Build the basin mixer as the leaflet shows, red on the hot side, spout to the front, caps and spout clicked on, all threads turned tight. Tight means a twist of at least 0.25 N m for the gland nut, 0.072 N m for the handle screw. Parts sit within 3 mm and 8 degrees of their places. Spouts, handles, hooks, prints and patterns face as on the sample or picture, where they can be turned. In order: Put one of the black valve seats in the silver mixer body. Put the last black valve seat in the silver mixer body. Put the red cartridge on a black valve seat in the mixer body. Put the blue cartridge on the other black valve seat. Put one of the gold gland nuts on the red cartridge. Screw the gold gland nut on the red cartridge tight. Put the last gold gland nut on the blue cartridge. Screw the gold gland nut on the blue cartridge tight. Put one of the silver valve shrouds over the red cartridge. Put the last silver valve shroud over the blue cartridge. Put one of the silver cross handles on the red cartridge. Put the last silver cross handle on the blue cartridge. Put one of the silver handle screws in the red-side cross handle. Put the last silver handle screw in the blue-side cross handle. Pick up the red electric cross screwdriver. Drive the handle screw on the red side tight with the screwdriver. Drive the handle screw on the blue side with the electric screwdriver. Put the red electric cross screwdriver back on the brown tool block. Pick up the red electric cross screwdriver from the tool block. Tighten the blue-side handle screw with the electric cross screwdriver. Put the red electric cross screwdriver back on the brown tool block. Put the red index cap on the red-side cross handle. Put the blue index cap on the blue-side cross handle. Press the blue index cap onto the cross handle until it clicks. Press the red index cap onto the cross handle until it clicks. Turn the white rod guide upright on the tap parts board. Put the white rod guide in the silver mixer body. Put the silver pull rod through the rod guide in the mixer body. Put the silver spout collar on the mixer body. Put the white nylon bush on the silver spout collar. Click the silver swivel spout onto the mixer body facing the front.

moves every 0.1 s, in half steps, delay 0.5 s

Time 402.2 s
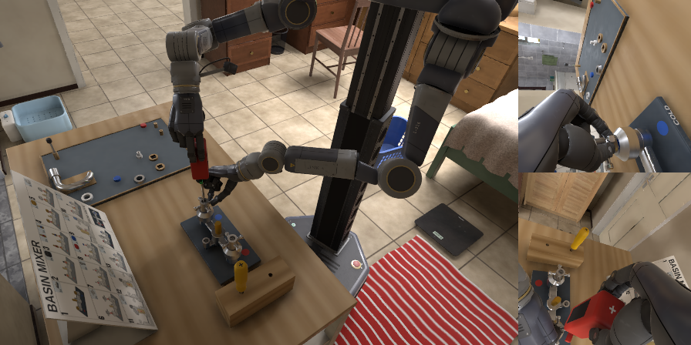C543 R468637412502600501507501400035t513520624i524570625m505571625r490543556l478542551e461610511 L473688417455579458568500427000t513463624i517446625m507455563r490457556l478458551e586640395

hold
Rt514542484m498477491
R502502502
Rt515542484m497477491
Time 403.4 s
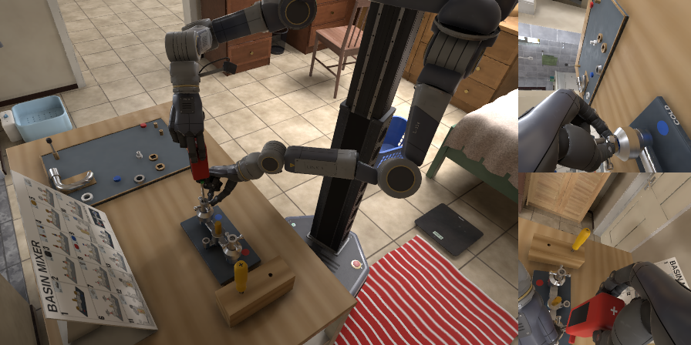C543 R468637412502600501509501400035t507520624i525568625m507572625r490543556l478542551e461610511 L473688417455579458568500427000t513463624i516447625m507455563r490457556l478458551e586640395

R502496502500494502500 Lt514473488i504518491
R504494501500490502500
R506494501500488500500t511544482i497478493m499481492
R504492501500490500500t506544482
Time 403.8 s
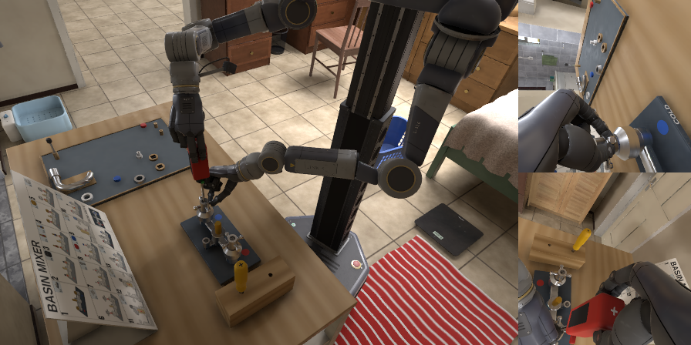C543 R468637412502600501510501401035t508520624i525568625m507572625r490543556l478542551e461610511 L473688417455579458568500427000t512463624i516447625m507455563r490457556l478458551e586640395

R505492503500490500500
R505492503500492500500t503543482i497477492m500483493 Li504517492
R505490503500494500500
Rt501543483m500484493
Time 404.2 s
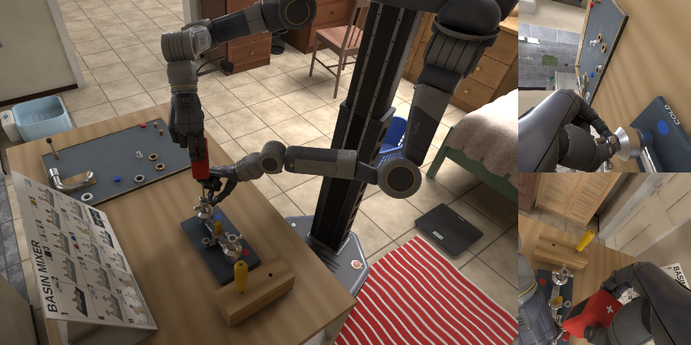C543 R467637412501600502516501401035t521519625i524570625m505568625r490543556l478542551e461609511 L473688417455579458568500426000t513463624i516447625m507455563r490457556l478458551e586640395

Lt514472487
Rt500543483
R506492501
R506492501500498500500t499543483
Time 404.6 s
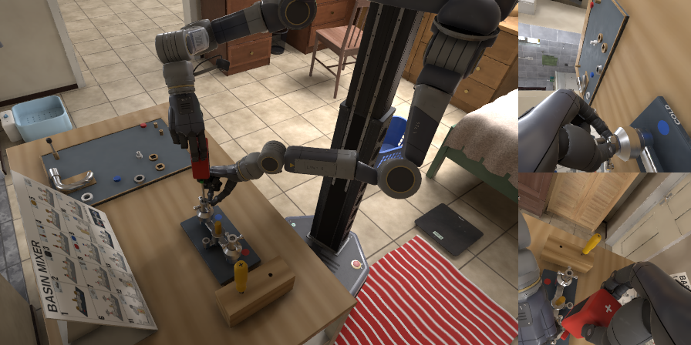C543 R467637412501600502525501403035t524520625i523571625m505568625r490543556l478542551e461609510 L473688417455579458568500426000t513464624i516447624m507455563r490457556l478458551e586640395

R504492501500490500500
R505494503500486502500t498543483e494488491
hold
Rt498542483
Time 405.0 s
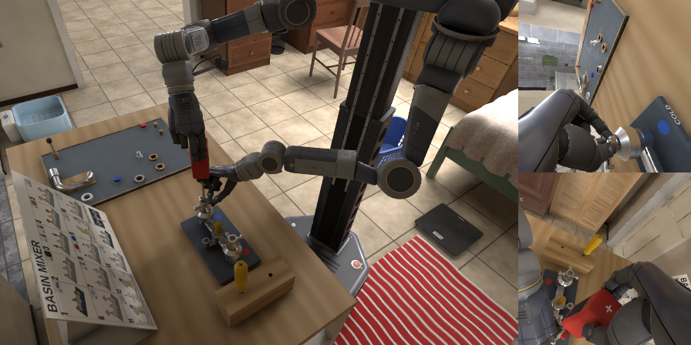C543 R467637412501600502526501403035t523520625i522571625m505568625r490543556l478542551e461609510 L473688417455579458568500426000t514463624i516447624m507455563r490457556l478458551e586640395

hold
hold
R504496501
Rt500542484i499477493m501482493
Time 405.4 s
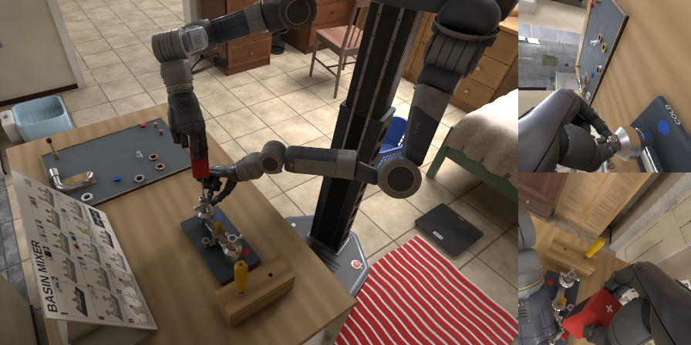C543 R468636412501600501533501405035t521520625i522571625m505568625r490543556l478542551e460608509 L473688417454579458568500426000t514463624i516447625m507455563r490457556l478458551e586640395

hold
R506496501
Ri498478493m499480492
hold
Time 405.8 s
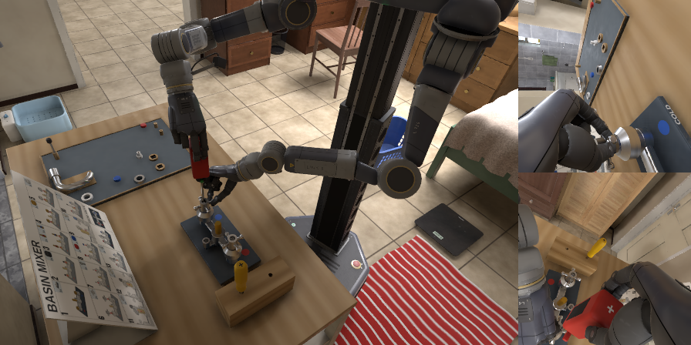C543 R468637412501600502533501405035t518520625i522571625m505569625r490543556l478542551e460608509 L473688417454579458568500426000t514463624i516447625m507455563r490457556l478458551e586640395

R505496503502500500500
Lt512476490i503515494
R504492501 L506500507t505490497i501506498
R504486501 L503500503t499500500i499500500
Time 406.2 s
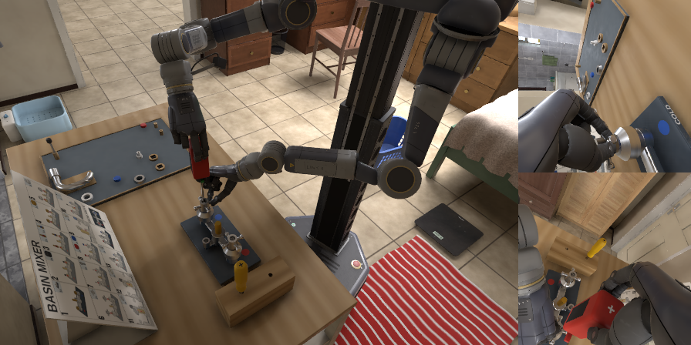C543 R468637412501600502532501405035t515520624i524570625m506571626r490543556l478542551e460608509 L473688417454579458568500426000t514463624i516447625m507455563r490457556l478458551e586640395

R504482501 L503498503t500502500i499499500
R502480502 L502498502t500502500i499497500
R502482502 Lt502503499i500496499
R502484502 Lt502509499i499489500m500500503r500501504l500501503
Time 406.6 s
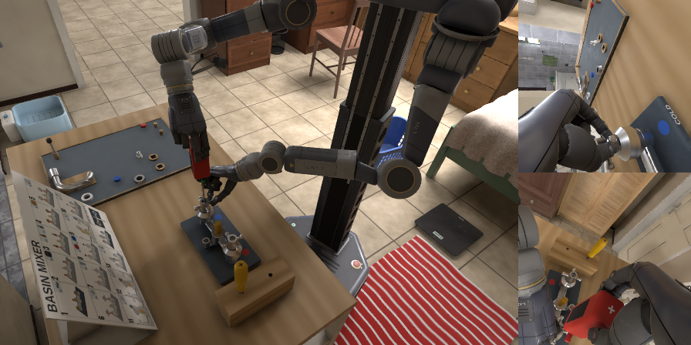C543 R468637412501600502533502405035t514520624i525570625m506571626r490543556l478542551e460608509 L473688417454579458568500426000t515463624i517447625m507455563r490457556l478458551e586640395

R504486501 Lt502511499i499488500m500501504
R504490499 Li499490501m499501508r500502507l501502506
R504492499 Lt500502501l500501503
Rt505542484m500479491 Lt500499501r500499503l500500503
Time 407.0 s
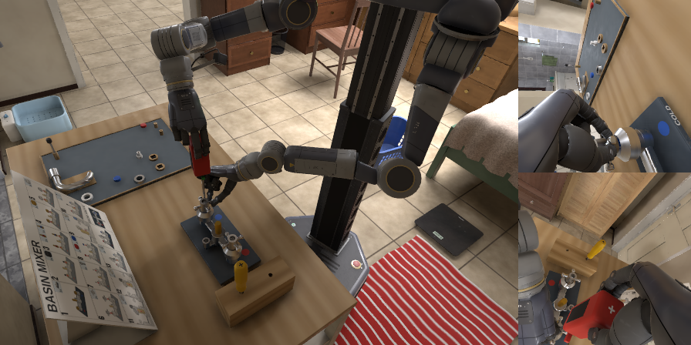C543 R468634412501600502533502405035t514520624i525570625m506571626r490543556l478542551e460607508 L473688417455579458568500426002t513467625i516445625m507455563r490457556l478458551e586639395

Lm500500502r500500502l500500502
Lm500500502r500500502
Lm500500502
Lm500500502l501500501
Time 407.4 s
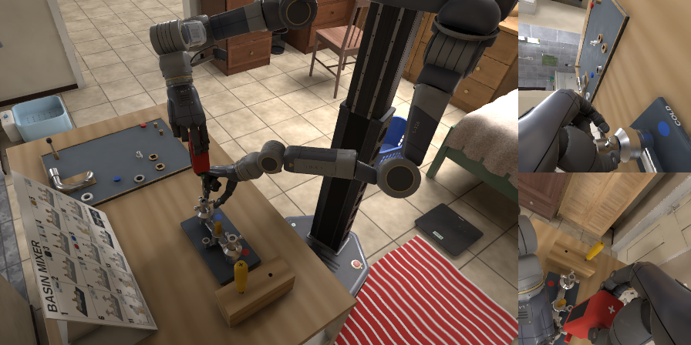C543 R468632412501600502533502405035t514520624i525570625m506571626r490543556l478542551e459605507 L473688417455579458568500427018t515478624i515432625m506457569r490459562l478460555e586640395

Lr500501501
L504498501
Rt506542484m498479491 Lm500499501l500501501
hold
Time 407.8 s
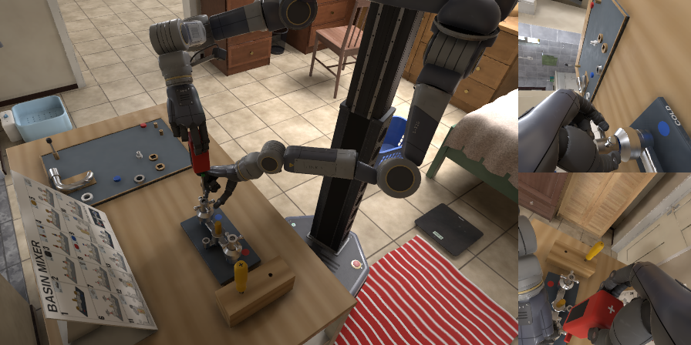C543 R468631412501600502533502405035t514520624i525570625m507571626r490543556l478542551e459605507 L473688417455579458568500427017t515476625i515431625m506457573r490459565l479460559e586639395

hold
L510484508
L518470514
L528456522
L536446531502498500500
L546432533506488499500e521512510
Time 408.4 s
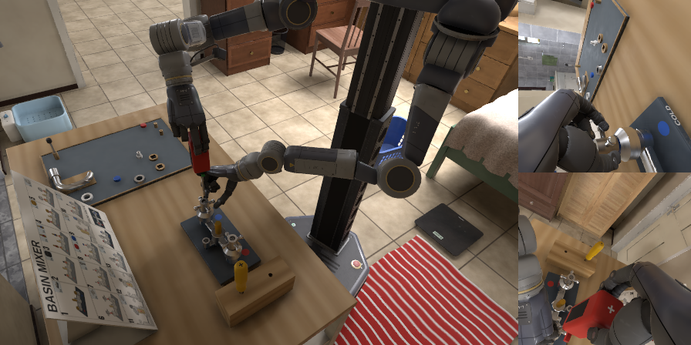C543 R468631412501600502533502405035t515520625i525570625m507571626r490543556l478542551e459605507 L473688417455579458568500427018t515476625i515431625m506456574r490460566l478461559e586640395

L555422533510478500500e525520519
L566420520513472501500e532526526
L577426505513468501500
R504496501 L587438485514466499500
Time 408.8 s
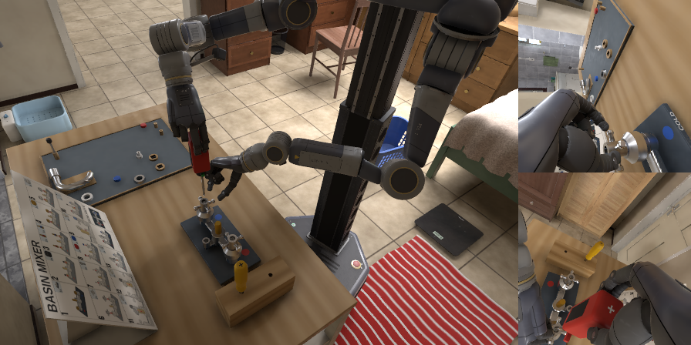C543 R468631412501600502533502405035t515520625i525570625m507571626r490543556l478542551e459605507 L478679422455579459568501427018t515476625i515431625m506456574r490460566l478461559e590642396

Rt506543483 L590450470514466499500
L589462457514466499500
L588472452516464498500
L587476448516464500500
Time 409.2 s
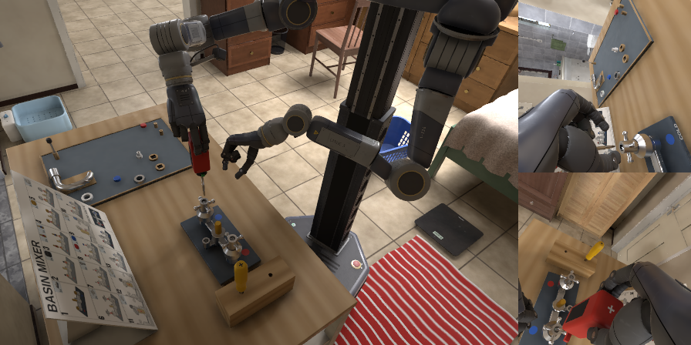C543 R468631412501600502533502405035t515520625i525570625m507570626r490543556l478542551e459605507 L489665426461582458579506439018t515476625i515431625m506456574r490460566l478461559e595645399

L585478448515466501500
L583480449514466499500
L583480449514466499500
L581482449514466499500e489496587
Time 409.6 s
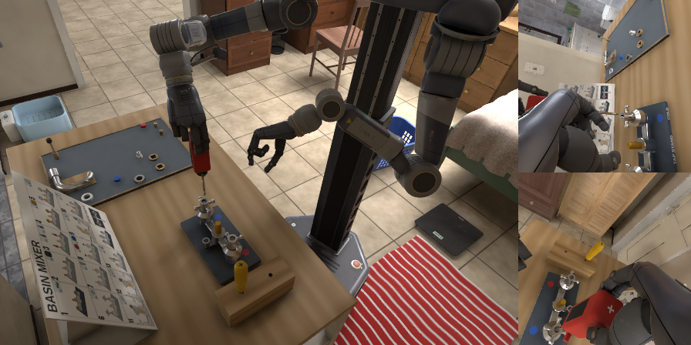C543 R468631412501600502533502405035t516520625i525570625m507570626r490543556l478542551e459605507 L510654417473587460593512465018t515476625i515431625m506456574r490460566l478461559e611654414

L581482449516466498500e486494546
L582480447516466498500
L582480447514466499500
L582480447514466499500
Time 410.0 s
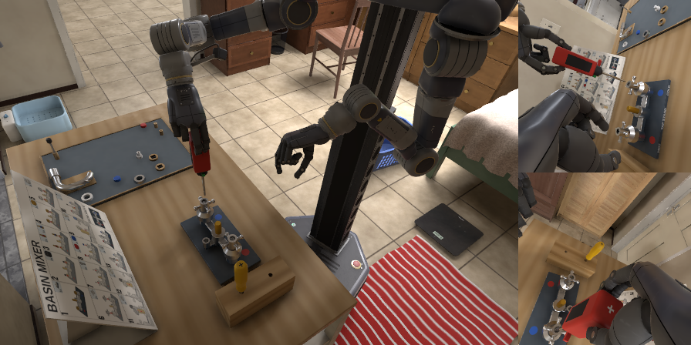C543 R468631412501600502533502405035t516520625i525570625m507570625r490543556l478542551e459606507 L528649406482592465598516492018t515476625i515431625m506456574r490460566l478461559e616656441

L582480447516466500500
L584480446516466500500
L586478446514466499500
L588478445514466499500
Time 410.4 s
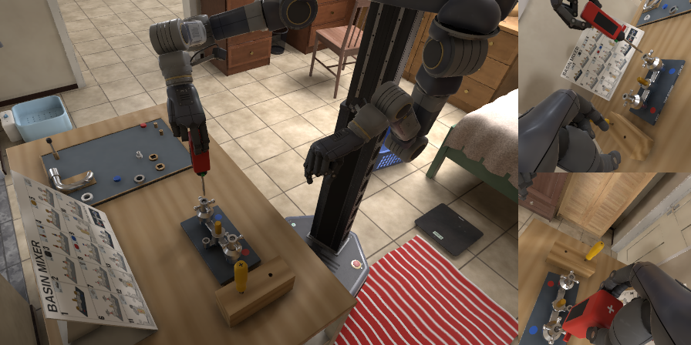C543 R468631412501600502533502405035t516520625i525570625m507570625r490543556l478542551e459605507 L543645396490595471598515515018t515476625i515431625m506456574r490460566l478461559e614656447

L590478443516466500500e547486418
L592478442516466500500e554480420
L590476443514468499500
L583478449512472499500
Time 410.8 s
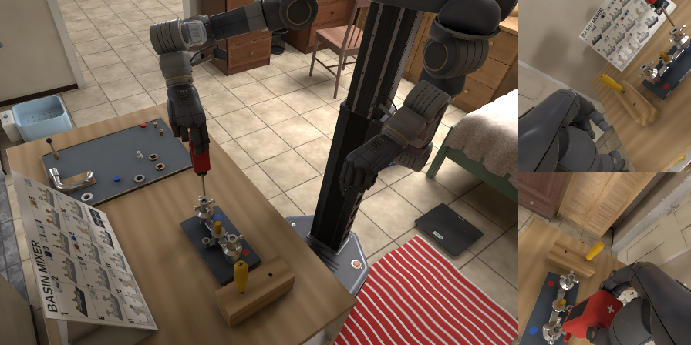C543 R468631412501600502533502405035t516520625i525570625m507570625r490543556l478542551e459605507 L563640383496598482589512544018t515476625i515431625m506456574r490460566l478461559e617656433

L574480455510476500500e544476457
L560484464508482500500e548474469
L545488473506486499500e545478480
L526494486e526486490
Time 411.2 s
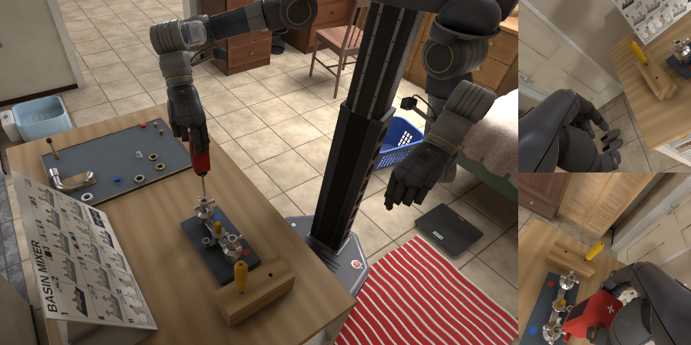C543 R468631412501600502533502405035t516520625i525570625m507570625r490543556l478542551e459606507 L582636371499600493575505566018t515476625i515431625m506456574r490460566l478461559e627653417

L509498496500498500500e509496496
hold
hold
hold
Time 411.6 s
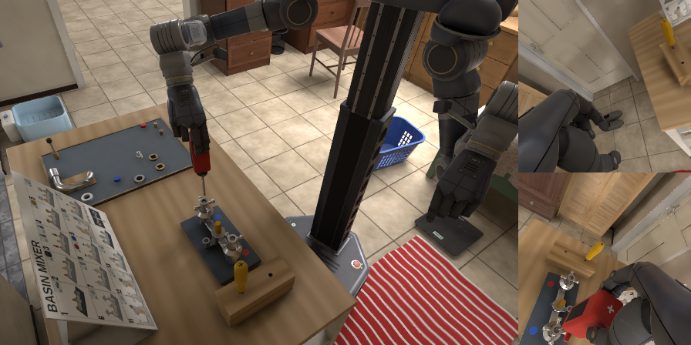C543 R468631412501600502533502405035t516520625i525570625m507570625r490543556l478542551e459605507 L595632362500600500564500577018t515476625i515431625m506456574r490460566l478461559e636648410

hold
L501500504
hold
hold
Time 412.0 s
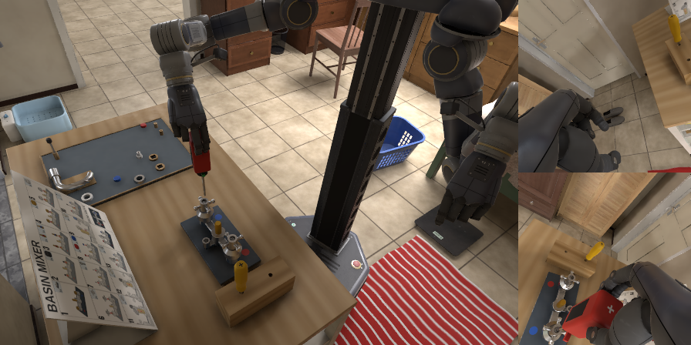C543 R468631412501600502533502405035t516520625i525570625m507570625r490543556l478542551e459606507 L596632362500600500563500577018t515476625i515431625m506456574r490460566l478461559e638647410

L500500502
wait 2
R504484501
R507472496498498500500
R522470481498496500500
R539476463500496500500
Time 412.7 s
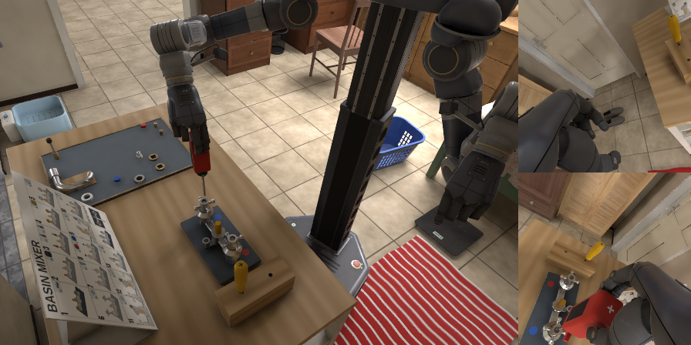C543 R468631412501600502533502405035t516520625i525570625m507570625r490543556l478542551e459605507 L596632362500600500564500577018t515476625i515431625m506456574r490460566l478461559e637647410

R553486445500494500500e495480442
R563498435500492500500e500482428
R568508429500490500500e507490423
R570512427500488500500e513494419
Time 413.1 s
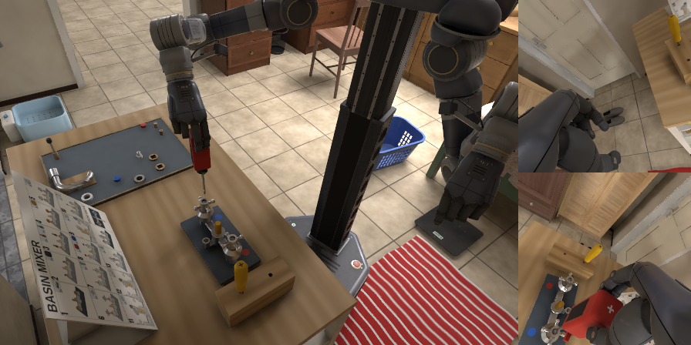C543 R470627410501600502534501406035t516520625i525570625m507570625r490543556l478542551e458604505 L596632362500600500564500577018t515476625i515431625m506456574r490460566l478461559e637647410

R572512426500488500500e518494418
R572512428498490500500e524494417
R570514429498490500500e529494420
R570516429498488500500e535496420
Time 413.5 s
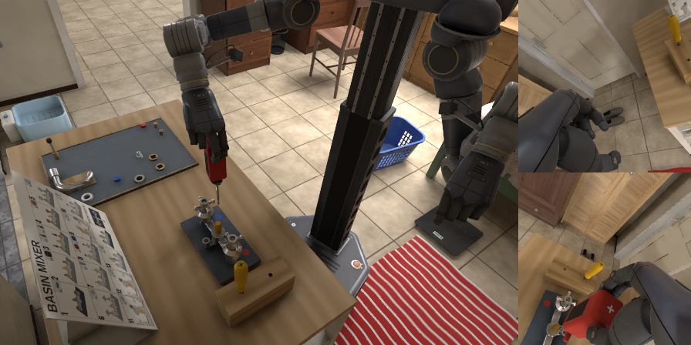C543 R481627398501600502538502408035t517520625i525570625m507570625r490543556l478542551e458601495 L596632362500600500564500577018t515476625i515431625m506456574r490460566l478461559e637647410

R568520429498490500500e542500423
R563524435500492500500e545500428
R552530447500492500500e541504446
R539532463498494500500t504542483i496478493e534508460
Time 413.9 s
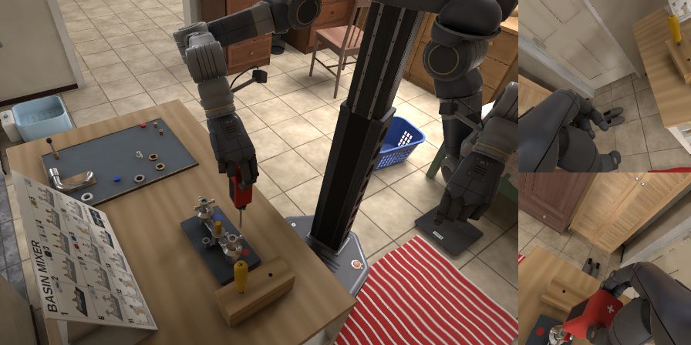C543 R498631380501600503547502412035t517520625i525570625m507570625r490543556l478542551e463599472 L596632362500600500564500577018t515476625i515431625m506456574r490460566l478461559e637647410

R520534481e522514479
R507530496e511516493
R500516502e504510499
Re502502500
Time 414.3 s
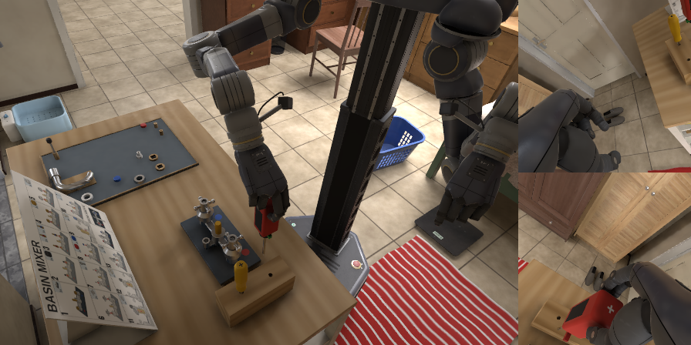C543 R511637365500600503553502415035t517520625i525570625m507570625r490543556l478542551e473599457 L596632361500600500564500577018t515476625i515431625m506456574r490460566l478461559e637647410

hold
R501496504500498500500
R501496504
hold
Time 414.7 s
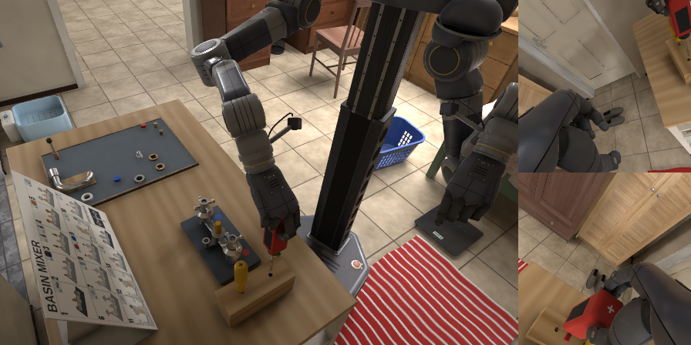C543 R514643362500600503554502416035t517520625i523570625m506570625r490543556l478542551e475602455 L596632362500600500564500577018t515476625i515431625m506456574r490460566l478461559e637647410

hold
Rt503542484
R497496505
R495496505
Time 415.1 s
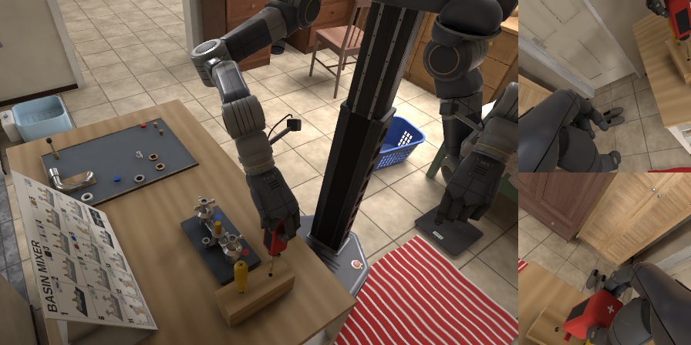C543 R514644362500600503555502417035t517520625i523570625m506570625r490543556l478542551e476602455 L596632362500600500564500577018t515476625i515431625m506456574r490460566l478461559e637647411

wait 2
R501506506498498498500
R502514508496498499500
R501514506496498499500
R501510504
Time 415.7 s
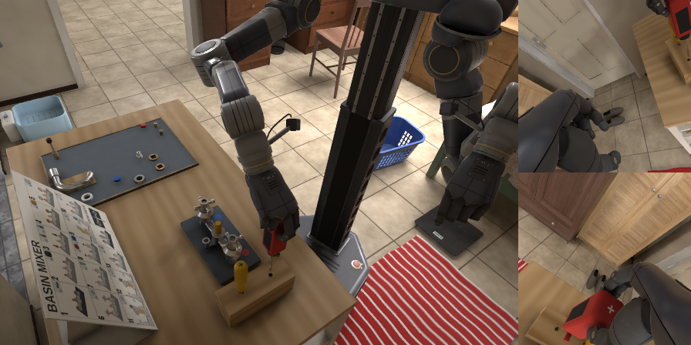C543 R513643362500600503555502417035t516520625i523570625m506570625r490543556l478542551e475602455 L596632362500600500564500577018t515476625i515431625m506456574r490460566l478461559e637647411

R501510504
R500510502
hold
R501500504
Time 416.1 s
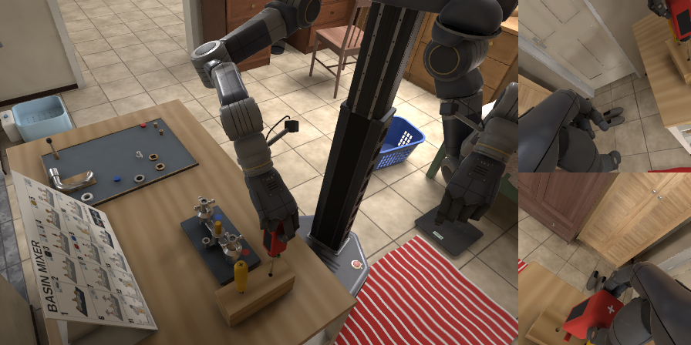C543 R514645362501600501556501417035t516520625i523570625m506570625r490543556l478542551e475603456 L596632362500600500564500577018t515476625i515431625m506456574r490460566l478461559e637647411

Rt502542484
R499496504
R499498504
R499514504
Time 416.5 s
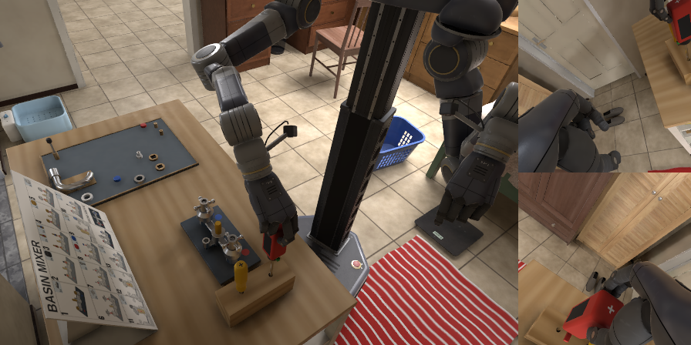C543 R514648362501600500556500417035t516520625i523570625m506570625r490543556l478542551e476605456 L596632362500600500564500577018t515476625i515431625m506456574r490460566l478461559e637647411

R501534504
R501546504
R501548504e507520503
R501540504e505516505
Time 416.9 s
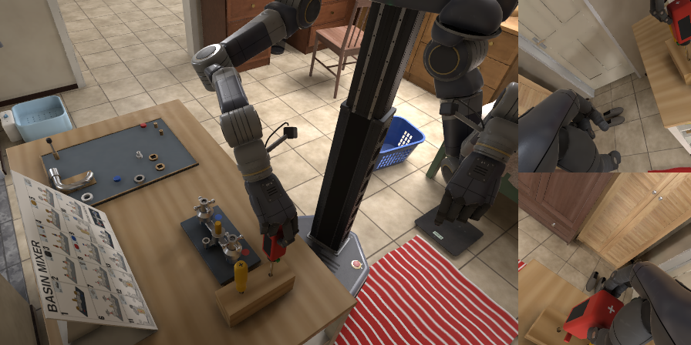C543 R514649362501600500556500417035t515520625i523570625m506570625r490543556l478542551e476606456 L596632362500600500564500577018t515476625i515431625m506456574r490460566l478461559e637647411

R501528504t503533490i499484496m499484494e505512503
R501512504t501512498i500494499m500494498e504506501
R501502504t500499500i500501500m500501500e502500500
Rt500498500i499502500m500502500
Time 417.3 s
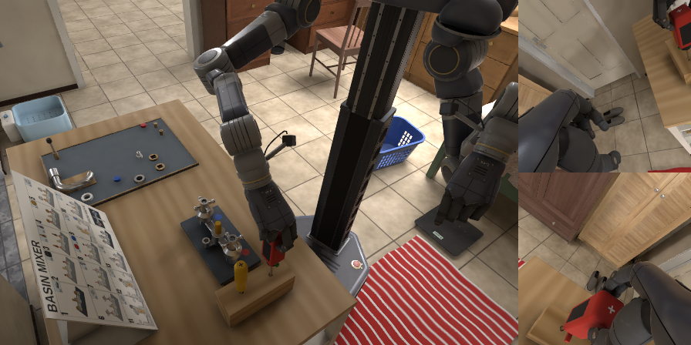C543 R514656362501600500556500417035t515520625i523570625m506570625r490543556l478542551e477609457 L596632362500600500564500577018t515476625i515431625m506456574r490460566l478461559e637647411

R499498504t500498500i499503500m500503500
Rt500497500i500504500m500504500
Rt500491499i500510500m500510500r500498503l501498502
Rt500494500i500508500m500507500r500497504l500499503
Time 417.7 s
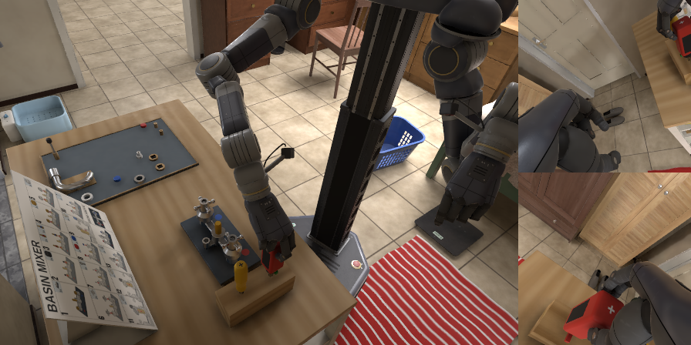C543 R514663362501600500556500417037t515519625i524571626m506571626r490543556l478542551e478612458 L596632362500600500564500577018t515476625i515431625m506456574r490460566l478461559e637647410

Rt500498500i500505500r500498506l500499504
Rl500499503
Rr500500503l501498504
Rr500500502
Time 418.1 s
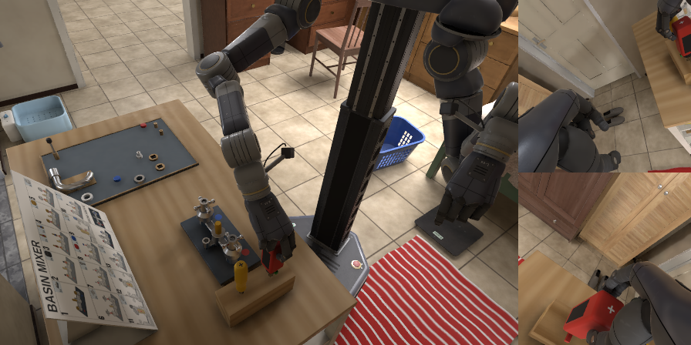C543 R514663362501600500556500417045t515515625i523575626m506575626r490543556l478542551e478612458 L596632362500600500564500577018t515476625i515431625m506456574r490460566l478461559e637647410

Rr500500502l501499503
Rr500500502
Rr500500502
R500496502
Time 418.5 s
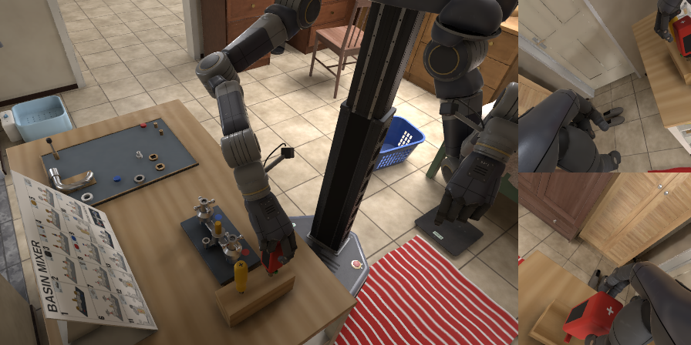C543 R514663362501600500556500417055t514511625i523581626m506581626r490540562l478540555e478612458 L596632362500600500564500577018t515476625i515431625m506456574r490460566l478461559e637647410

R500480502
R499462504
R499444506
R499430515
R502424536e471470519
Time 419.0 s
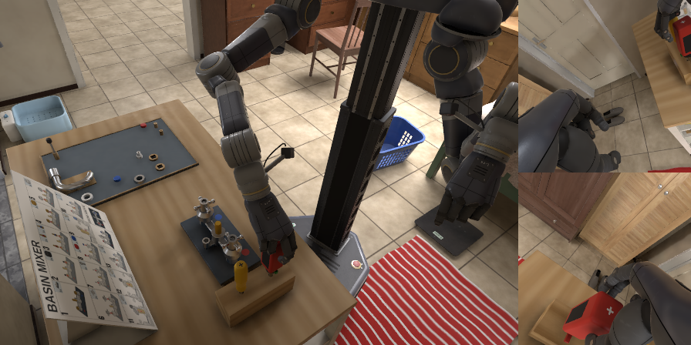C543 R514662362501600500556500417055t514512625i523581626m506581626r490540566l479539559e478612458 L596632362500600500564500577018t515476625i515431625m506456574r490460566l478461559e637647410

R506428562e461474537
R508438582e460484550
R510446590e463492555
R512454588e469496554
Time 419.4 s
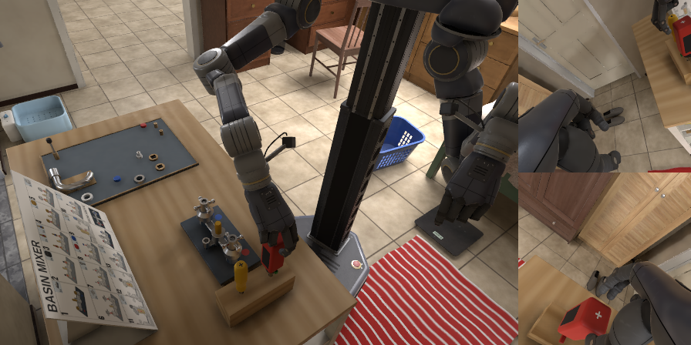C543 R514653363501600500556499417055t514512625i523582626m506581626r490540566l479539559e476609457 L596632362500600500564500577018t515476625i515431625m506456574r490460566l478461559e637647410

R510466580e476498548
R507490560e483502541
R506512538
R504514518
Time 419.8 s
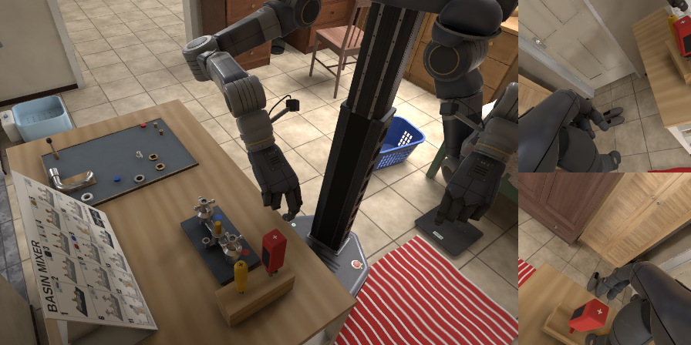C543 R515638379501600500556499417055t514512625i523582626m506581626r490540566l479539559e467603468 L596632362500600500564500577018t515476625i515431625m506456574r490460566l478461559e637647410

R502506508
hold
hold
hold
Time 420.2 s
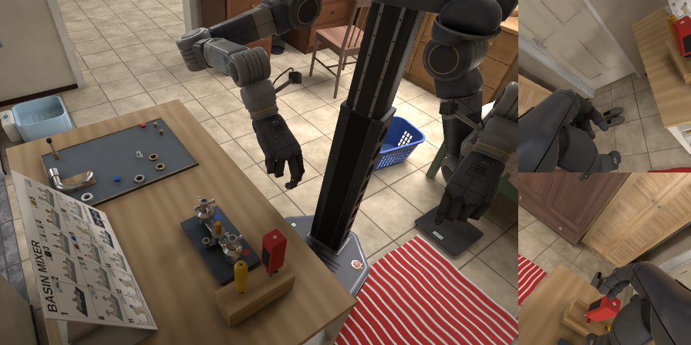C543 R517635392501600500556499417055t514512625i523581626m506581626r490540566l479539559e463604477 L596632362500600500564500577018t515476625i515431625m506456574r490460566l478461559e637647410

hold
R500500502
R500500500
hold
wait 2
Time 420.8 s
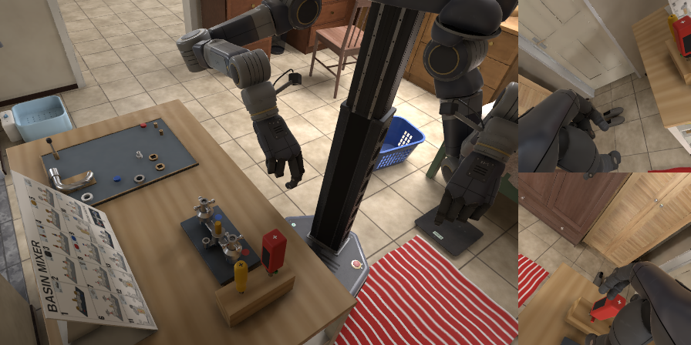C543 R517636392501600500556500417055t514512625i523581626m506581626r490540566l479539559e463605477 L596632362500600500564500577018t515476625i515431625m506456574r490460566l478461559e637647410

R501502504 L501500504
R501508504e500512500 L501508504e500510498
R500520502e500524500 L500520502e502520498
R500530502e500532500 L500530502e501530496
R500538502e500540500 L500538502e500538500
R500546502e500546502 L501548504e495546507
